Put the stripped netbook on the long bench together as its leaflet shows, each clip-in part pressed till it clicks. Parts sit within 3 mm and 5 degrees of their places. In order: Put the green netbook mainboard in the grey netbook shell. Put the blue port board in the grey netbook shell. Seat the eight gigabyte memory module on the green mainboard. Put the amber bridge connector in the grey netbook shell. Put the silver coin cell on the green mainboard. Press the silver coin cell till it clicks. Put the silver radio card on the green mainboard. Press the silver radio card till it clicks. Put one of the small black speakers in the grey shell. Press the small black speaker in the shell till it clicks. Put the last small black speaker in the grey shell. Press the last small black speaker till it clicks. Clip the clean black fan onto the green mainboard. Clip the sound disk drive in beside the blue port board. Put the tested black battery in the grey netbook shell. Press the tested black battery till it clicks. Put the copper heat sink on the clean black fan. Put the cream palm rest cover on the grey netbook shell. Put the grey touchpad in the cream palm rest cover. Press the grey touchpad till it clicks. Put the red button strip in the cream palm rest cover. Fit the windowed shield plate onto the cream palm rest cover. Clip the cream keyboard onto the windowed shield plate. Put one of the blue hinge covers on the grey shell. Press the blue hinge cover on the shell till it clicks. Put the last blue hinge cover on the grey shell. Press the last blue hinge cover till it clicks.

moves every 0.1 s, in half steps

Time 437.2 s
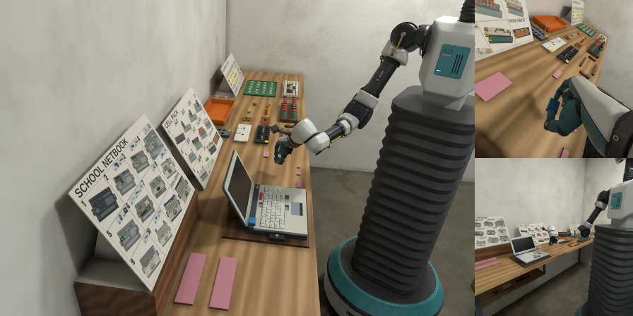C531 R549690565476597497490501600014t518526607i518566608m507545563r490543556l478541551e630644588

B552538472
B550536473
B550536474
B548535475
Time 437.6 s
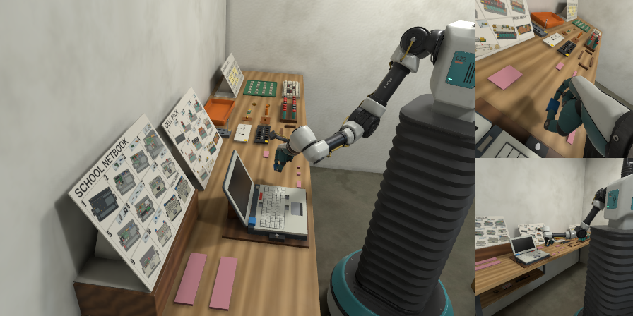C531 R548690551476597499498501600014t518526607i518566608m507545563r490543556l478541551e630644568

B546534476
B543531477
B541530478
B539528480
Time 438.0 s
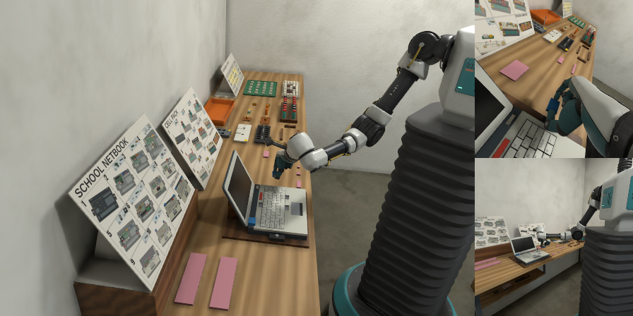C531 R545690540476597501504500600014t518526607i518566608m507545563r490543556l478541551e628644551

B536527481
B533524482
B531523483
B529521485
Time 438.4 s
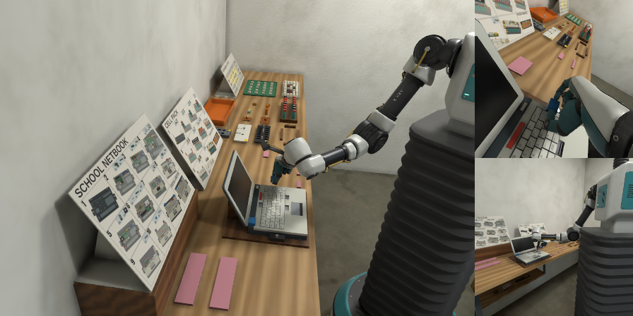C531 R543690531476597502510500600014t518526607i518566608m507545563r490543556l478541551e626645537

Rt499508496i501491496 B526519487
B522517488
B519515489
B516512491
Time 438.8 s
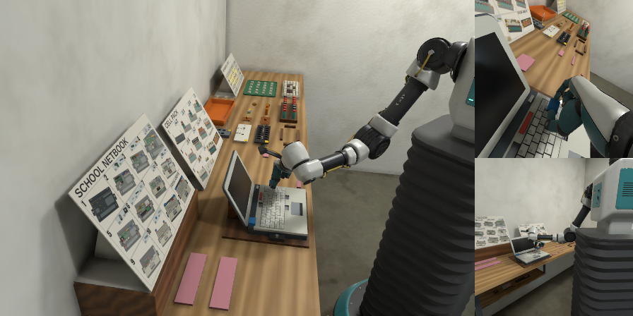C531 R541690524476597503513500599014t518526607i517566609m507545563r490543556l478541551e625645528

B513509493
B510507495
B507505497
B504503498
